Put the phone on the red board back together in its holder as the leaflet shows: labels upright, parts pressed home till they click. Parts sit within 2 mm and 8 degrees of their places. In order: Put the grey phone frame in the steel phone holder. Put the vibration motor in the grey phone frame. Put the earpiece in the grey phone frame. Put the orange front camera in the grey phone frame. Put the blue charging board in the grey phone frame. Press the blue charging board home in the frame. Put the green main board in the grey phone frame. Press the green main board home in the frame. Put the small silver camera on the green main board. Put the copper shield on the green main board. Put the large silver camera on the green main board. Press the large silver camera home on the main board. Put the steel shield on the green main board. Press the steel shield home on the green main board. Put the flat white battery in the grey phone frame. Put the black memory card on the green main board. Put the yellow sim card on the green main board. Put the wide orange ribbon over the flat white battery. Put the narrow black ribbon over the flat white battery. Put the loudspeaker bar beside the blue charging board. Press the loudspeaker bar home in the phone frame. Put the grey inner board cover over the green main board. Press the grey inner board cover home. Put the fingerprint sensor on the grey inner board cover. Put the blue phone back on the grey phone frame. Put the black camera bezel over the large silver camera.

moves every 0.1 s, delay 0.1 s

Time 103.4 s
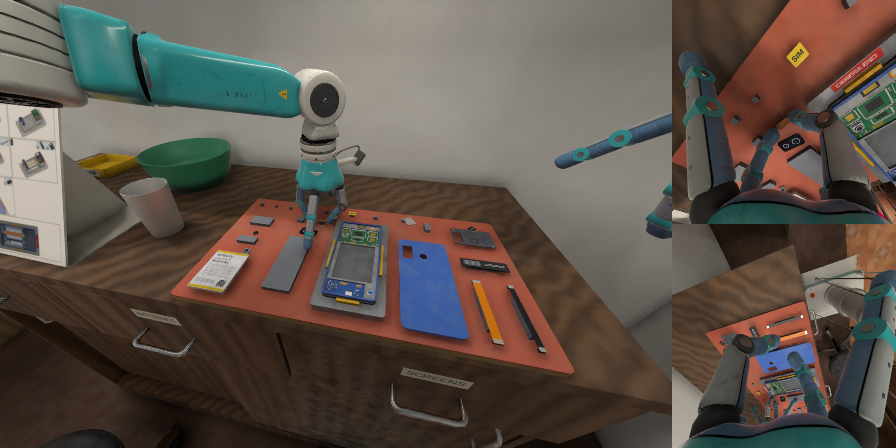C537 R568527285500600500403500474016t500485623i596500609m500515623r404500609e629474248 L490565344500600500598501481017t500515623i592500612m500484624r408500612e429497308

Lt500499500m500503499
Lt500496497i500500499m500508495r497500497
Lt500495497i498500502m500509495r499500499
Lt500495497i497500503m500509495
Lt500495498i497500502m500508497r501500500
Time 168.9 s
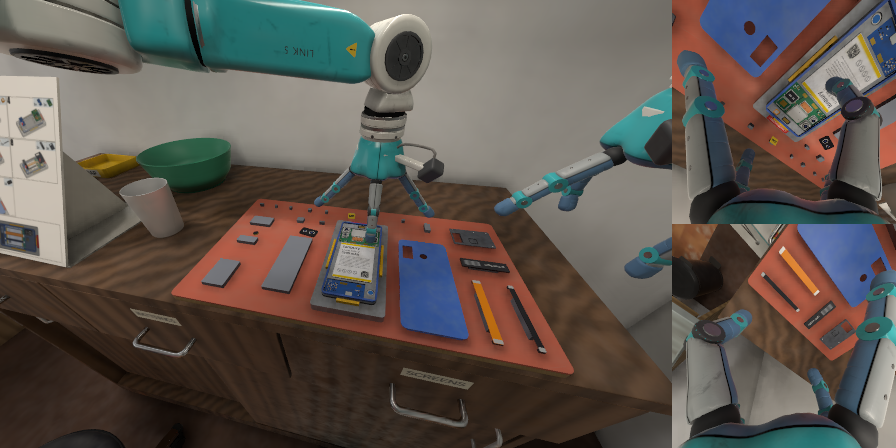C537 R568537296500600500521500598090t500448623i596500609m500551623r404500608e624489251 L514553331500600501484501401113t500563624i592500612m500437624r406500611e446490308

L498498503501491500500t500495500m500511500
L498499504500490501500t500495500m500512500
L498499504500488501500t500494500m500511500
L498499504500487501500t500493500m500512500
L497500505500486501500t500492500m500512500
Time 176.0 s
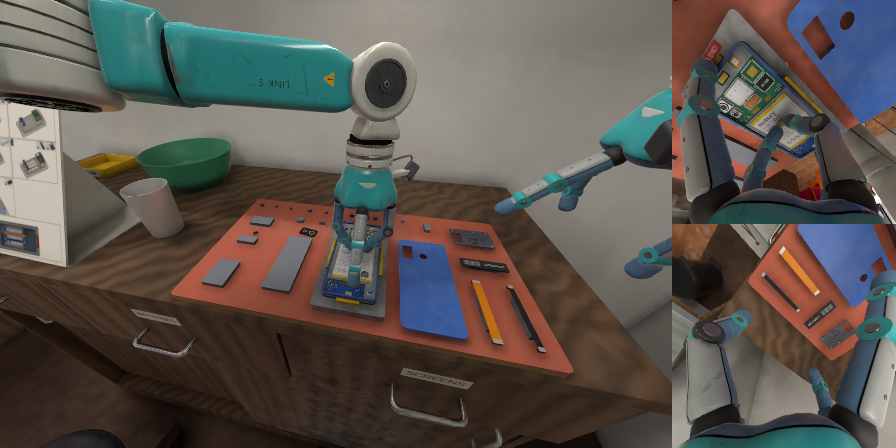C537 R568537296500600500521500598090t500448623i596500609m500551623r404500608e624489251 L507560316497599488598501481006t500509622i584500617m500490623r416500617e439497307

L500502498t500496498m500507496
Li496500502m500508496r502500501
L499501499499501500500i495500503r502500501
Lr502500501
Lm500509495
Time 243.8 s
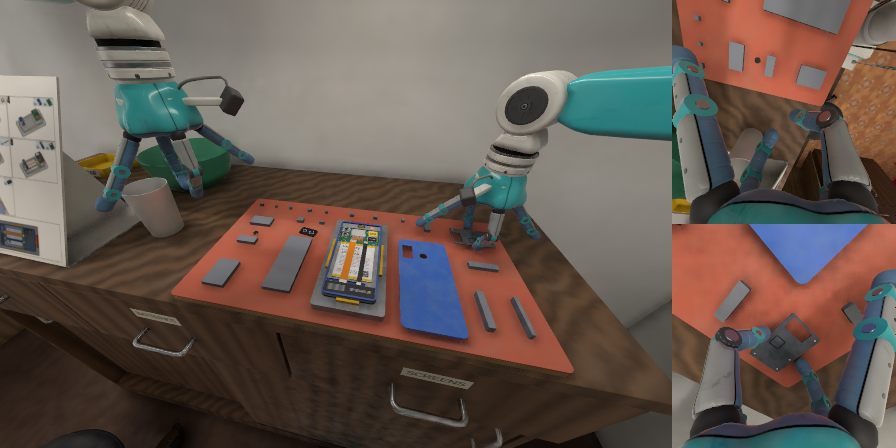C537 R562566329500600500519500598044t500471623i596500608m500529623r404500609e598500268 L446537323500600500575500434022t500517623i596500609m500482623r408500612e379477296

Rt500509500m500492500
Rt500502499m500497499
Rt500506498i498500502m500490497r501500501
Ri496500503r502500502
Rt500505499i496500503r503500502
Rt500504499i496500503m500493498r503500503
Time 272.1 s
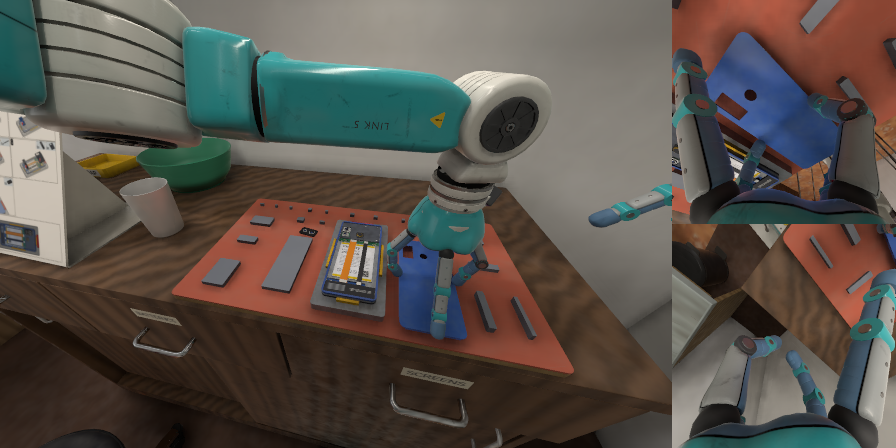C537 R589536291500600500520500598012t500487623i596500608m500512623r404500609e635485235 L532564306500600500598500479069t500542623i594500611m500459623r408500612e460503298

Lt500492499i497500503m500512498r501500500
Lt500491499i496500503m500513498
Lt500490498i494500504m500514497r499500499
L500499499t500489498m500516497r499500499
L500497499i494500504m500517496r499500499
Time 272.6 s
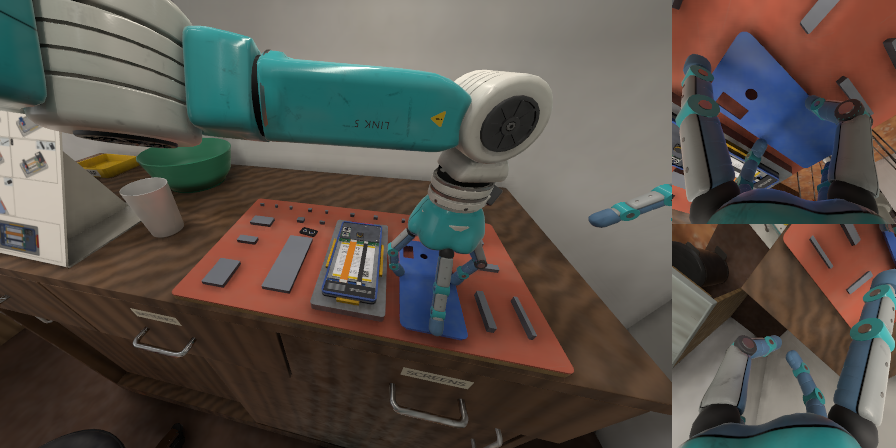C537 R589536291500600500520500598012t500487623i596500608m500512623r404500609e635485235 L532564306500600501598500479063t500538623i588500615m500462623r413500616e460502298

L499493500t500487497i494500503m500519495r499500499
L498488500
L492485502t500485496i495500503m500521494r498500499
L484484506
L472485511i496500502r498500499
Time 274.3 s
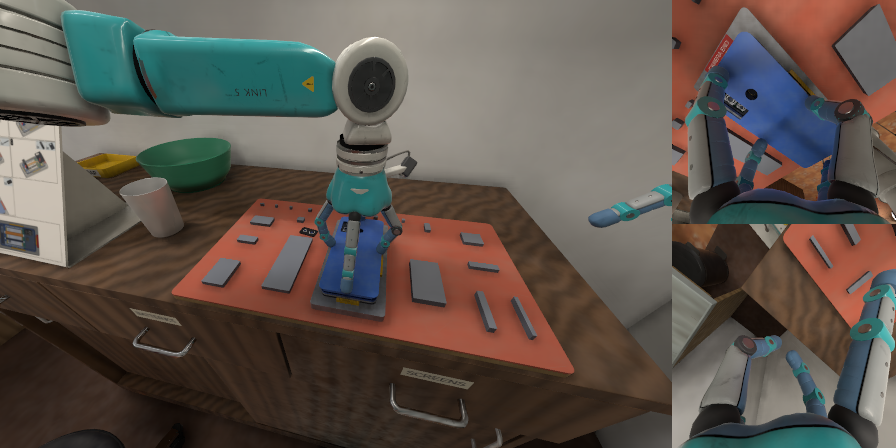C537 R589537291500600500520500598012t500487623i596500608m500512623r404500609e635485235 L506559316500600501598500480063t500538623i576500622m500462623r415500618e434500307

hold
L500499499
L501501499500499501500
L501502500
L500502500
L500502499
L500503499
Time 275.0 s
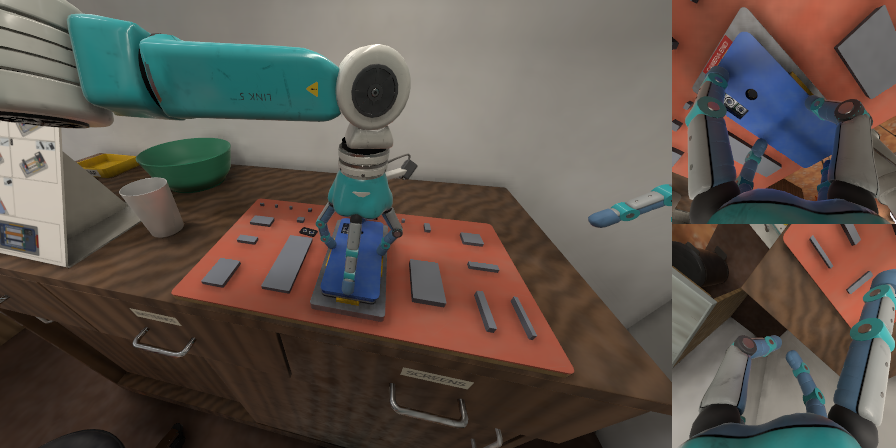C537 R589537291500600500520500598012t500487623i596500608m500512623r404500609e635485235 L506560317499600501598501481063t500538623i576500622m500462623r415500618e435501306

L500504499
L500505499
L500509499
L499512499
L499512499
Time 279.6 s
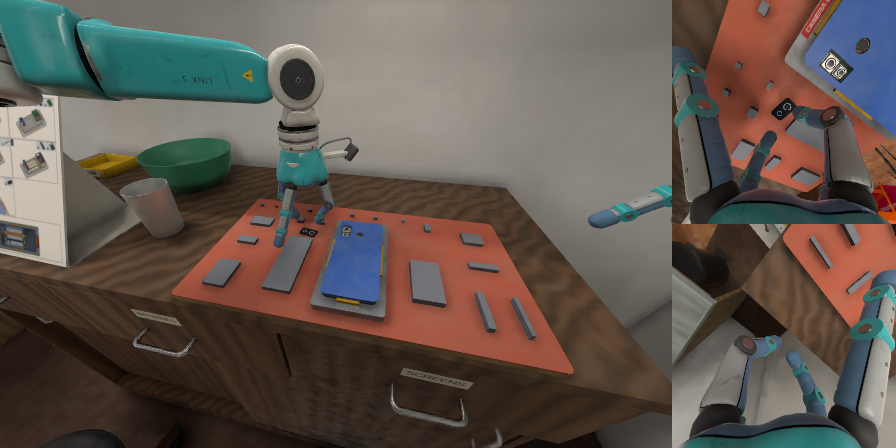C537 R589537291500600500520500598012t500487623i596500608m500512623r404500609e635485235 L484559336500600500593500463030t500522623i596500609m500479623r410500614e418496308

hold
L500508499501501500500r497500497
L500518499r497500497
L499519499r497500497
L499512499
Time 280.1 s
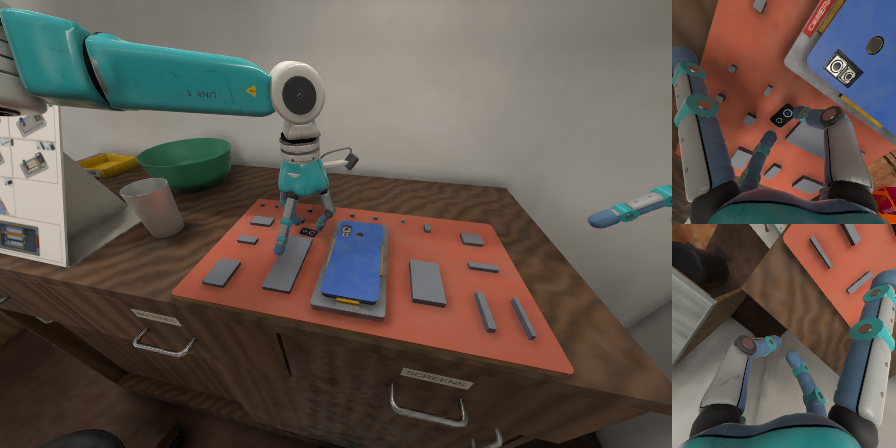C537 R589537291500600500520500598012t500487623i596500608m500512623r404500609e635485235 L484564336500600501593500462030t500522623i596500609m500479623r407500611e419498307

L500505499
L500501499
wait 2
Lt500494500m500505500
hold
Lt500494500m500506500
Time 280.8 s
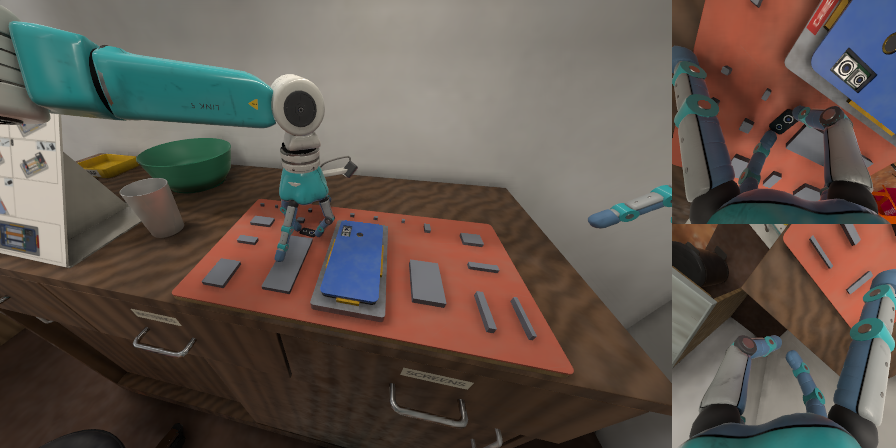C537 R589537291500600500520500598012t500487623i596500608m500512623r404500609e635485235 L484566337500600501593500462029t500521624i596500609m500479623r407500611e419500307

Lt500497498m500506497r497500498
Lt500495496i498500501m500510495r499500499
Lt500492496i497500503m500513494r501500501
Lt500492497i496500504m500512495r504500503
Lt500491497i497500503m500513495r505500504
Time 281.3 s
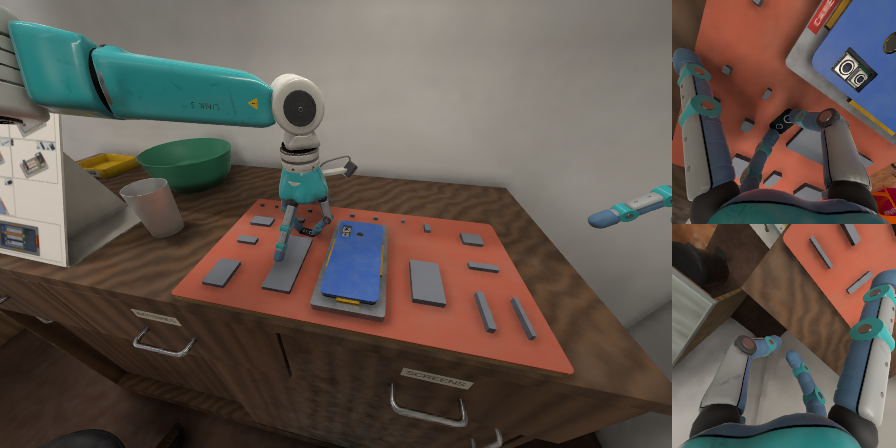C537 R589537291500600500520500598012t500487623i596500608m500512623r404500609e635485235 L484566337500600501593500462021t500517622i593500611m500483623r406500610e419500307

Lt500490496i496500503m500515494r505500504
Lt500489495m500516492r505500504
Li497500502m500517492r505500504
L500499499t500488494i496500503m500518491
L500497499i495500503
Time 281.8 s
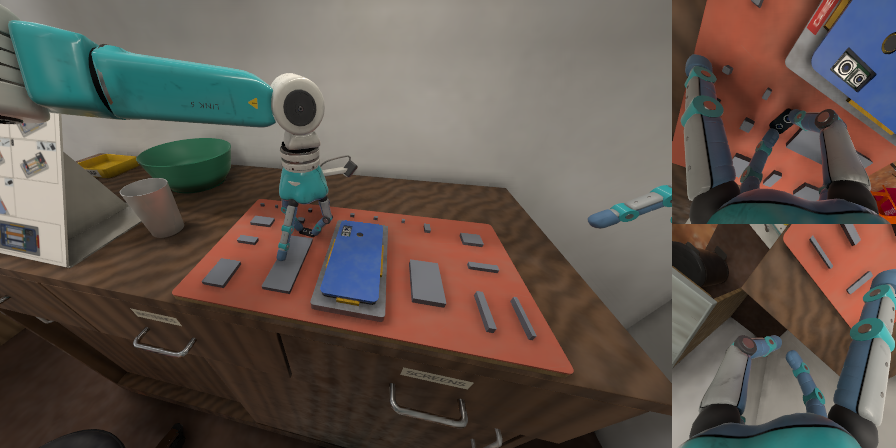C537 R589537291500600500520500598012t500487623i596500608m500512623r404500609e635485235 L484566337500600501593500462021t500516623i588500615m500482623r413500616e419500307

L501492499500499500500
L501487499500497500500
L504484498500489500500i497500502
L508482497500477500500i496500502
L512483495500466500500
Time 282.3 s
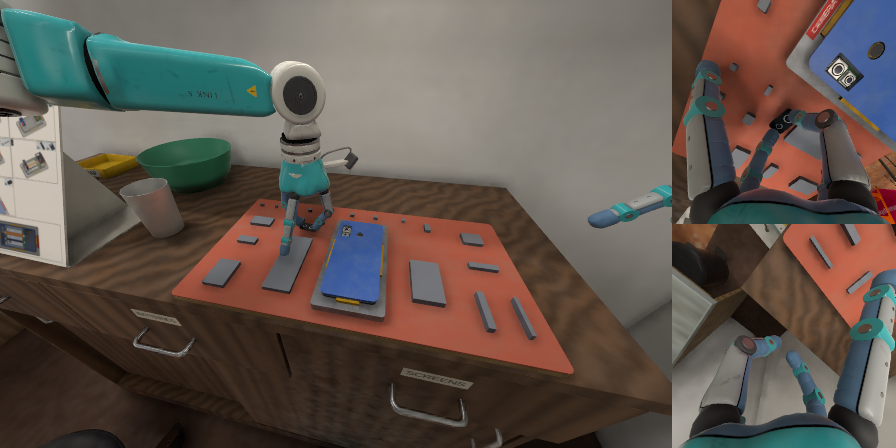C537 R589537291500600500520500598012t500487623i596500608m500512623r404500609e635485235 L485563336500600501594500466020t500516623i583500618m500483623r415500618e419498307

L515487494499459500500
L517490494500455500500i498500501e515508498
L517492494500453501500
L517495493500453500500i497500501
L517497494500453500500
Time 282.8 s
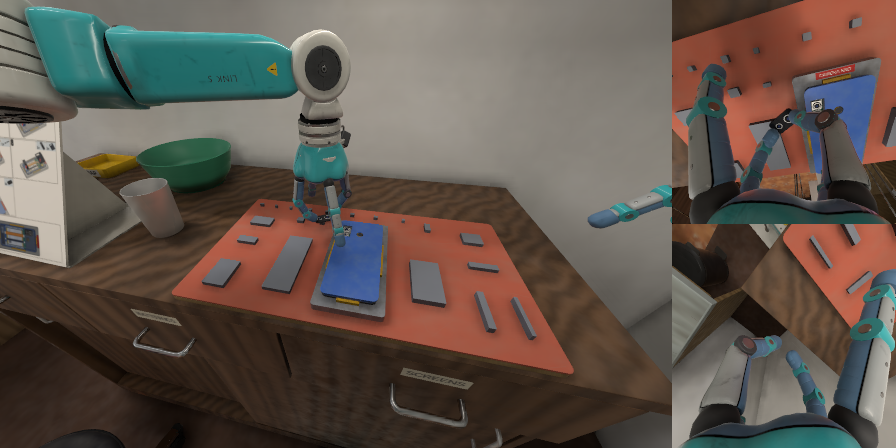C537 R589537291500600500520500598012t500487623i596500608m500512623r404500609e635485235 L492556334500600500594500535020t500516623i578500621m500483623r415500618e426500307

L516499494500454500500
L515500493500456500500
L513503494501463500500
L509507496501476500500
L505507498500486500500
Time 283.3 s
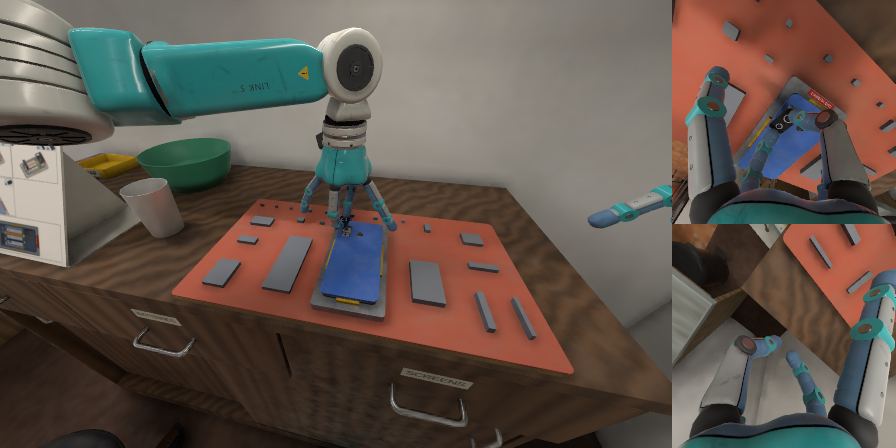C537 R589537291500600500520500598012t500487623i596500608m500512623r404500609e635485235 L501556331500600500537500593020t500516623i576500622m500483623r415500618e434504305

hold
hold
hold
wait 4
L499499499
L499501499501499500500
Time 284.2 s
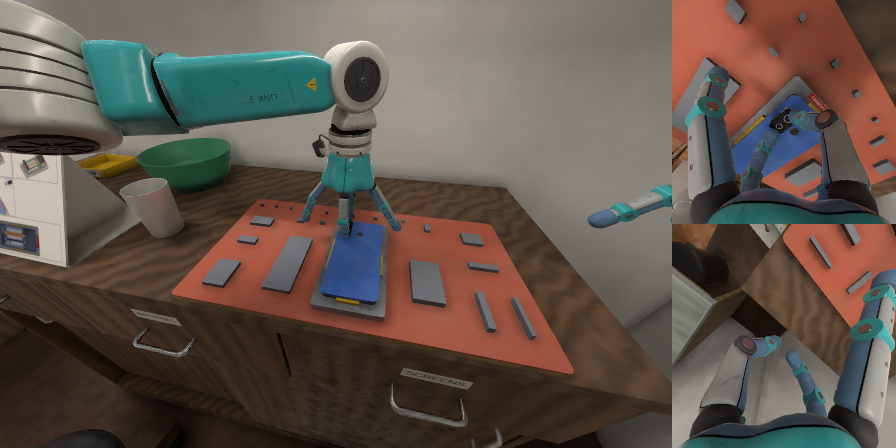C537 R589537291500600500520500598012t500487623i596500608m500512623r404500609e635485235 L503558331500600500520500598020t500516623i576500622m500483623r415500618e435506304

L500503499
L500504499
L500504499
L500505499
L500508499
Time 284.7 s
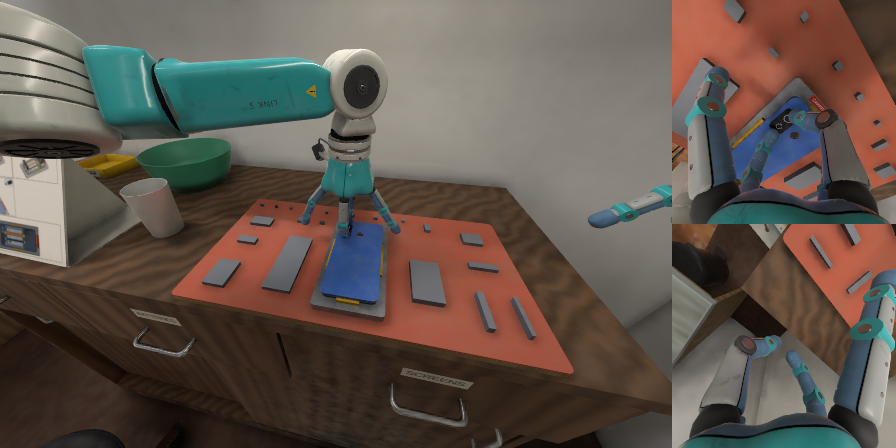C537 R589537290500600500520500598012t500487623i596500608m500512623r404500609e635485235 L503560331500600501519499598020t500516623i576500622m500483623r415500618e435506304

L500510499
L499510499
hold
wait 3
L499504500t500489495i502500499m500516493r499500499
L499500500t500495497i509500495m500509496r496500497e500504498
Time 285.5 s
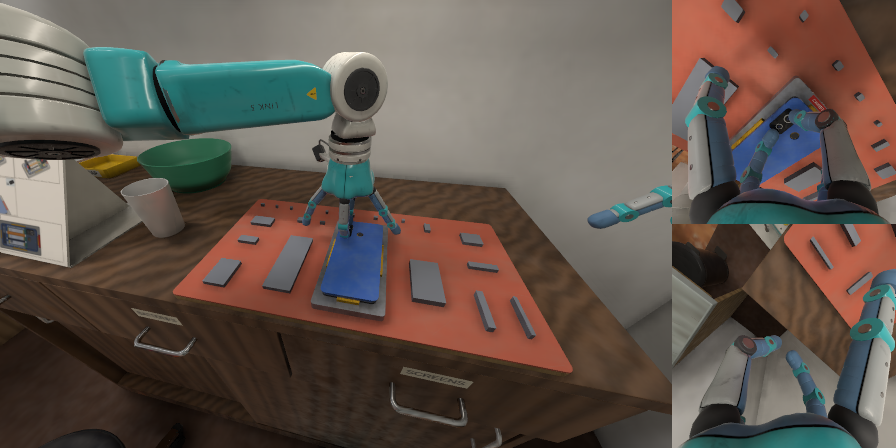C537 R589537291500600500520500598012t500487623i596500608m500512623r404500609e635485235 L503561331500600502519498598021t500517623i576500622m500483623r415500618e435507304

L499499500t500501499i518500489m500500499r493500495
Lt500504500i515500491m500497500r492500494
L499497499t500504501i510500493
L500495499i506500495m500496501
L500491500m500498500r497500497
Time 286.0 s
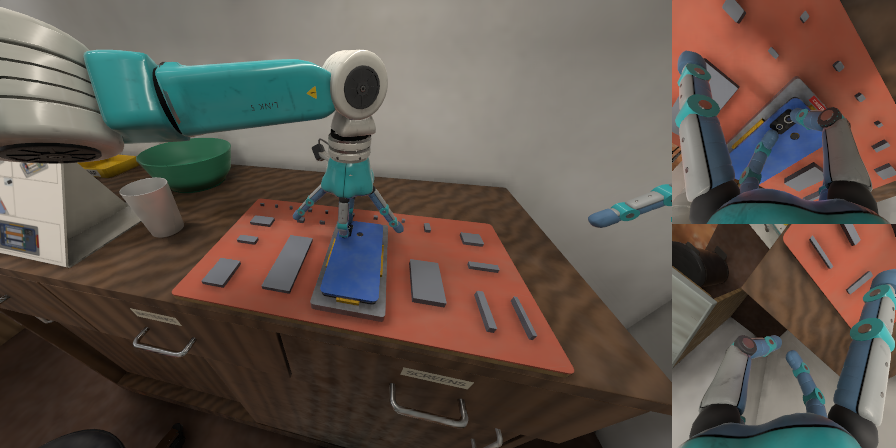C537 R589537291500600500520500598012t500487623i596500608m500512623r404500609e635485235 L503560331500600501519499598025t500519623i592500612m500481623r410500614e435507303

L500488499r497500497
L500486499r496500497
L500488499r496500497
L500492499r497500497
Lr497500497
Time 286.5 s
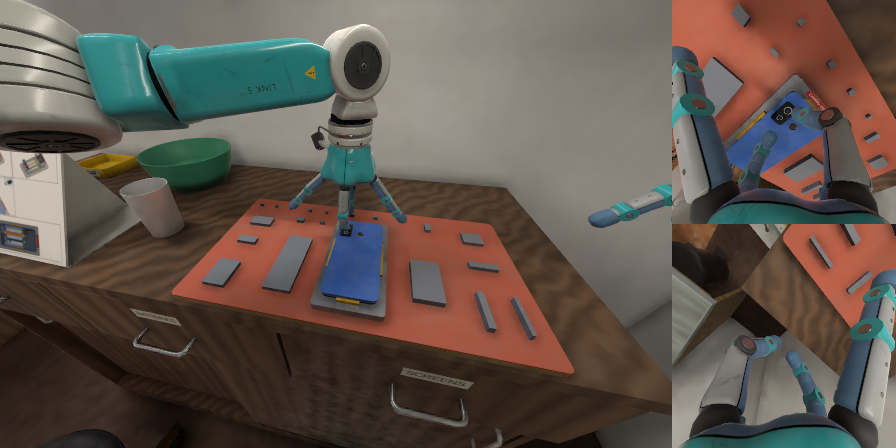C537 R589537291500600500520500598012t500487623i596500608m500512623r404500609e635485235 L503555331500600501519499598028t500521623i596500609m500479623r408500612e435505304

Lr496500497
hold
hold
L500501499t500494500m500504501
L500502499
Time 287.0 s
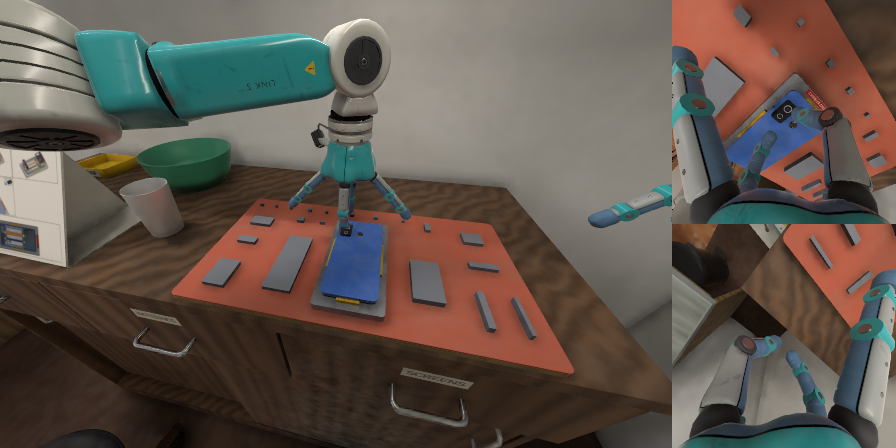C537 R589537291500600500520500598012t500487623i596500608m500512623r404500609e635485235 L503554331500600501519499598028t500520623i596500609m500479623r404500609e435505304

L499503499t500494499m500505500
L499504499t500494500m500506500
L500504499t500495500m500506500
L500503499t500495500m500506500
L500503499499500500500t500499499m500503499
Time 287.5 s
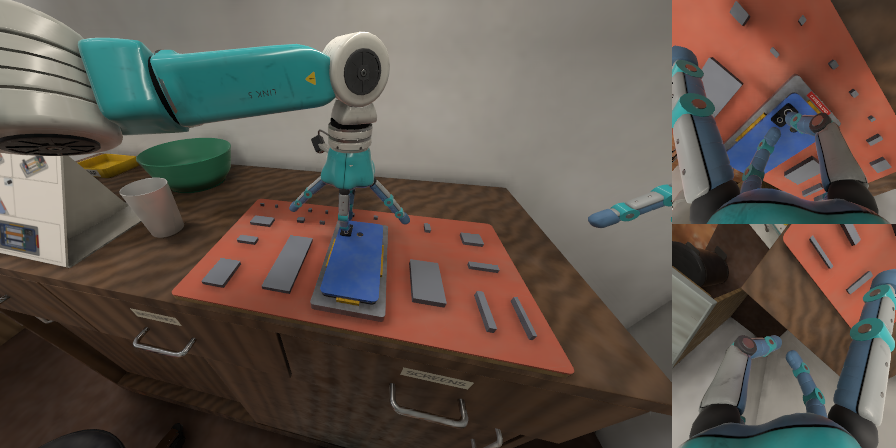C537 R589537291500600500520500598012t500487623i596500608m500512623r404500609e635485235 L503557331500600501519499598011t500511623i596500609m500486624r404500608e435506304

L500502500t500493497i499500501m500510495r502500501
L500502499t500499500i501500500m500503500r500500499
L500502499t500494497i499500501m500509495r501500501
L500504499t500489493i497500503m500517489r502500502
L500506499t500502501i500500499m500498501r499500500
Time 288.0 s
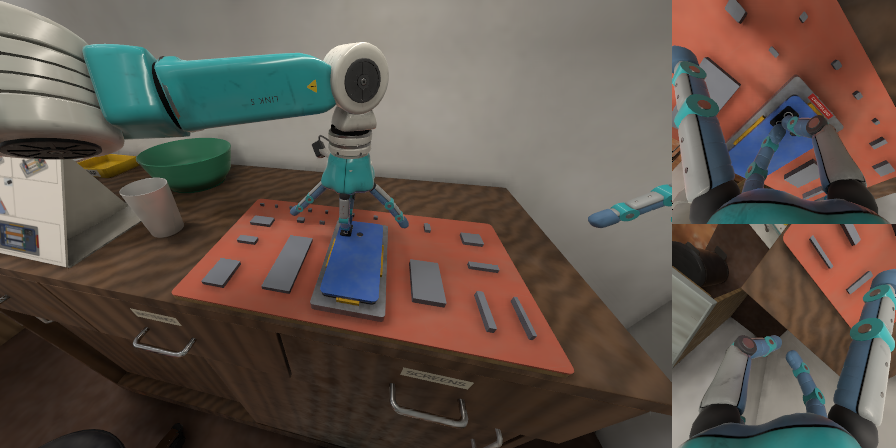C537 R589537291500600500520500598012t500487623i596500608m500512623r404500609e635485235 L503559331500600500519500598000t500505621i595500609m500495621r404500609e436506304

L499508499i502500498m500496503
L499509500
L499509499t500505503
Lm500496503
Lt500502501i499500501m500500501
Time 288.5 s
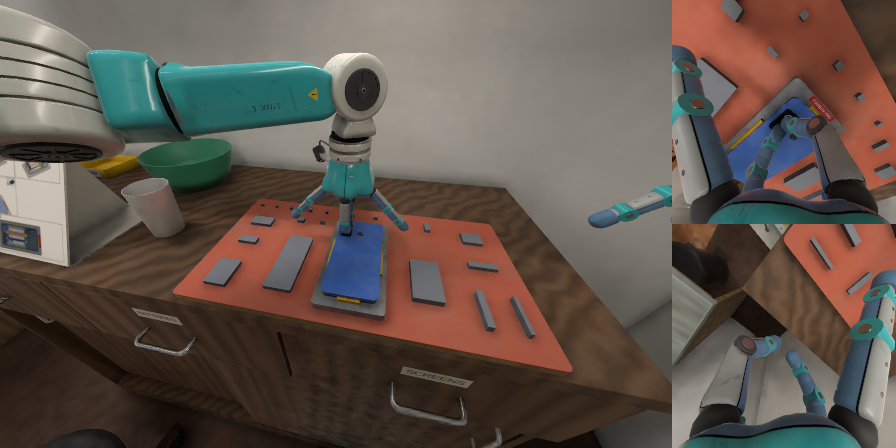C537 R589537291500600500520499598012t500487623i596500608m500512623r404500609e635485235 L503561331500600501519499598000t500505621i597500608m500494621r404500608e436507304

Lt500498499i496500504m500506497r502500502
L499509499t500494497i495500504m500511494r505500505
Lt500493496i495500504m500512492r507500505
Lt500491495i495500504m500515491r506500505
Lt500491495i495500504m500516490r505500504
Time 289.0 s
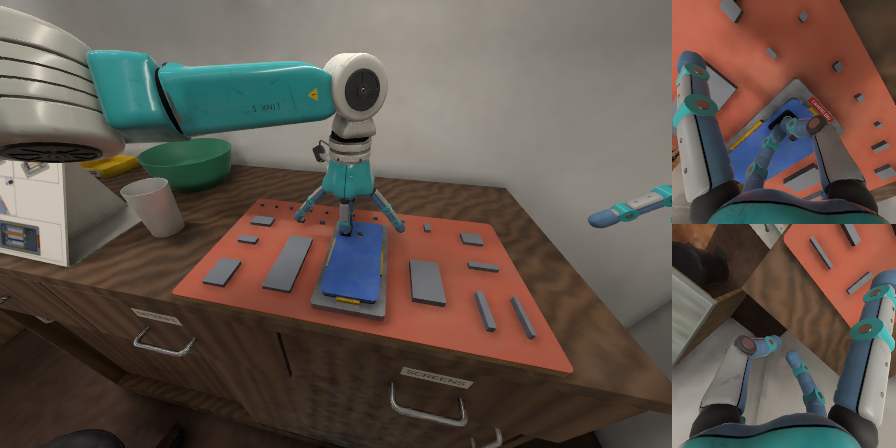C537 R589537291500600500520500598012t500487623i596500608m500512623r404500609e635485235 L503561331500600501519499598000t500504620i591500612m500496620r410500613e436507304

L499507498t500490494i495500503m500516489r505500503
L499502498t500495497i499500501m500511493r501500500
L499496498t500503501i505500496m500500499r495500496
L499490498t500508503i509500493m500492503r490500492
L499484499t500508503i504500496
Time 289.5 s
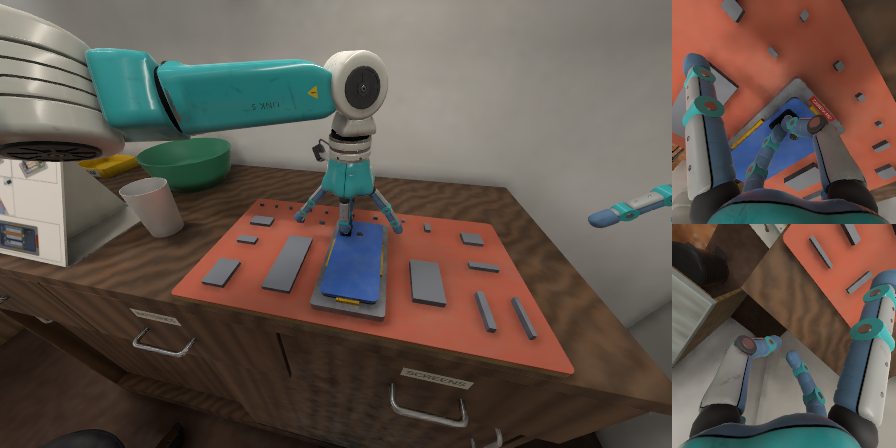C537 R589537291500600500520500598012t500487623i596500608m500512623r404500609e635485235 L503560331500600500519500598000t500506621i591500613m500495620r410500614e436507303

L500482499t500505502i503500497m500493503r495500496
L500485499i503500497
L500491500i502500498
Li502500498
hold
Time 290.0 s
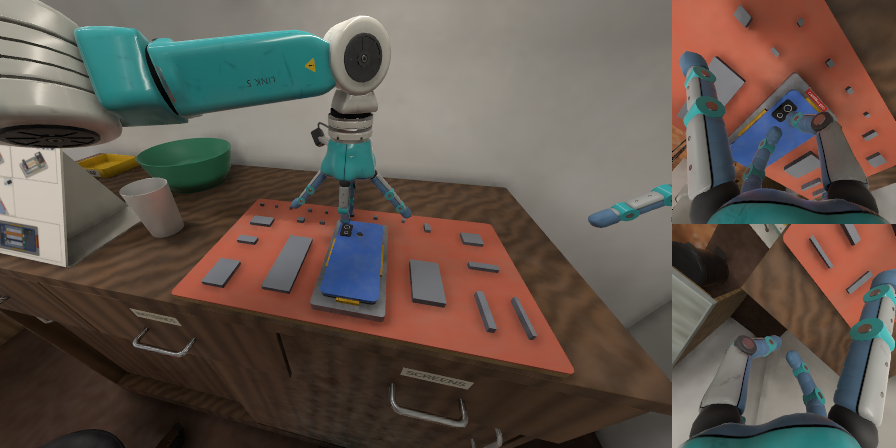C537 R589537291500600500520500598012t500487623i596500608m500512623r404500609e635485235 L503554331500600500519500598011t500512623i591500613m500488623r404500608e435504305

hold
L500504499t500498499i506500495m500503499
L500510499t500491495i505500496m500513493r502500501
L499511498t500498499i506500495m500503499r501500500
L499509498t500492496i502500499m500511493r502500502
L500508499t500488492i498500502m500518487r503500503
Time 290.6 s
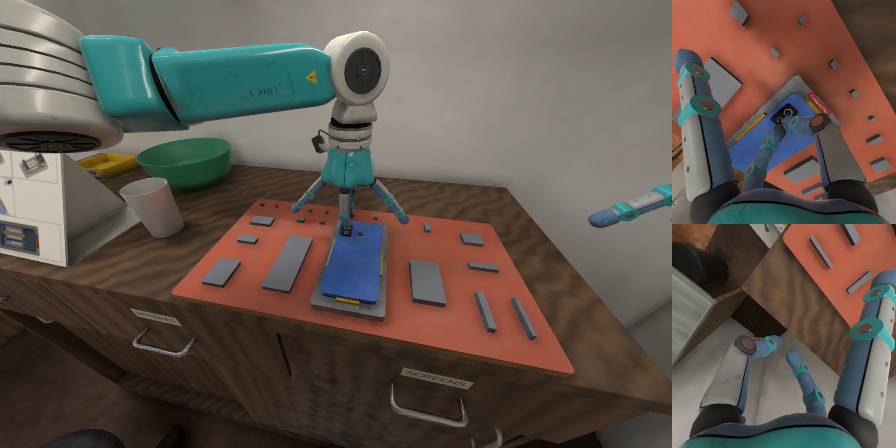C537 R589537291500600500520500598012t500487623i596500608m500512623r404500609e635485235 L503557331500600500519500598000t500507620i594500610m500495620r406500610e435505304

L500509499t500484489i494500505m500522483r505500504
L500511499t500505503i502500498m500493504r498500498
L500512499t500504502i502500498m500495503r499500499
L500511499i501500499m500496502r501500501
Lt500498499m500507496r504500503
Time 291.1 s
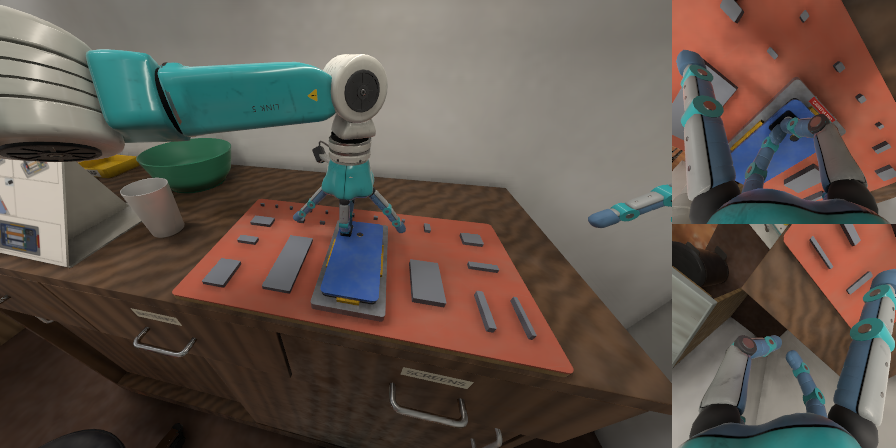C537 R589536290500600500520500598012t500487623i596500608m500512623r404500609e635485235 L503561331500600501519499598000t500504618i593500612m500495619r406500611e436507303

Lt500491495i498500501m500517489r505500504
Lt500488492i497500502m500521484r505500504
Lt500488493i496500503m500521485r506500504
Lr506500504
Li499500500r506500503
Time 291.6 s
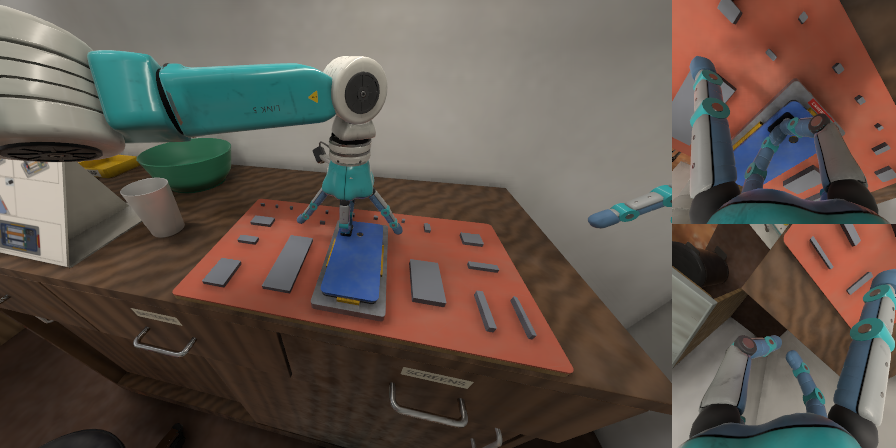C537 R589537291500600500520500598012t500487623i596500608m500512623r404500609e635485235 L503561332500600501519499598000t500503617i586500617m500496617r413500616e436507304

Lr506500503
L499508496i501500499m500520486
L499502496t500493497i506500496m500514492r498500499
L499494497t500502502i511500492m500502500r491500495
L499488497t500508504i511500492m500492504r489500493
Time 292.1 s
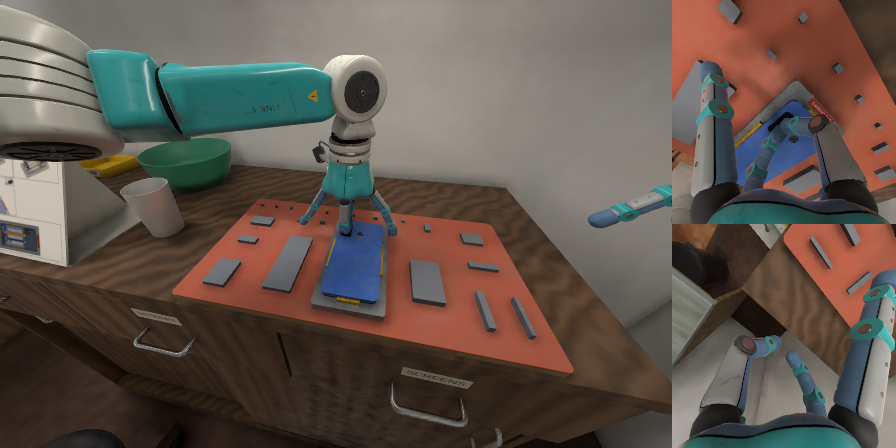C537 R589537291500600500520500598012t500487623i596500608m500512623r404500609e635485235 L503561331500600501519499598000t500504618i583500619m500496618r419500619e436507304

L500483499t500507503i507500495m500491504r489500492
L500482499r492500493
L500485499t500502501i504500497r494500495
L500491499i504500496m500498501
Li503500497
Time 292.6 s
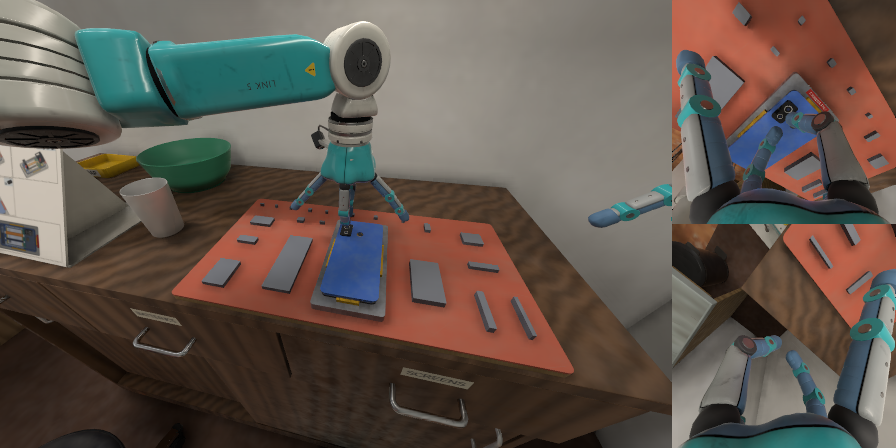C537 R589537291500600500520500598012t500487623i596500608m500512623r404500609e635485235 L503554331500600500519500598011t500512623i593500611m500488622r405500610e435504305

Li503500497
hold
Li503500497
Li503500497
L499497499t500505500m500495500
L498489499t500513500m500487500
L496480498t500521500m500479500e496496502
L487471493t500519500m500480500e486494504
